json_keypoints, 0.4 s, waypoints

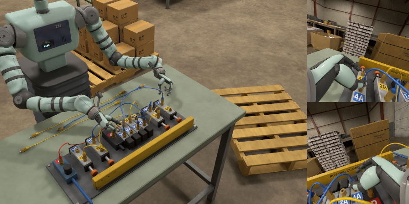R 631 -4 115, 47 73 -50, 84 -54 1, 17, tips 13 18 104, 13 61 105, 5 36 62. L 579 325 114, 47 -73 -50, -84 -54 -1, 19, tips 13 -18 104, 13 -61 105, 5 -36 62. Base. Camera 1435 -538 1036, -57 53 -63, 67 75 2
{"right": {"points": [574.9, -91.8, 175.3, 615.3, 5.7, 115.3, 646.9, -14.3, 115.6], "thumb": [12.8, 18.5, 104.3], "index": [13.2, 61.1, 104.8], "middle": [5.3, 35.7, 62.2]}, "left": {"points": [522.4, 412.6, 174.4, 562.5, 315.0, 114.1, 595.1, 335.8, 114.5], "thumb": [12.7, -17.6, 104.4], "index": [12.8, -61.3, 105.2], "middle": [5.2, -36.4, 61.8]}, "base": [0.0, 0.0, 0.000]}

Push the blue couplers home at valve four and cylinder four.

{"right": {"points": [544.2, -138.3, 218.1, 583.5, -40.0, 158.3, 616.8, -61.0, 158.6], "thumb": [12.9, 17.0, 105.0], "index": [12.4, 61.5, 105.6], "middle": [5.3, 36.6, 63.0]}, "left": {"points": [490.8, 456.9, 217.4, 531.1, 359.2, 157.3, 563.9, 380.1, 157.9], "thumb": [12.2, -17.7, 104.4], "index": [13.2, -61.0, 105.4], "middle": [5.2, -36.0, 61.4]}}
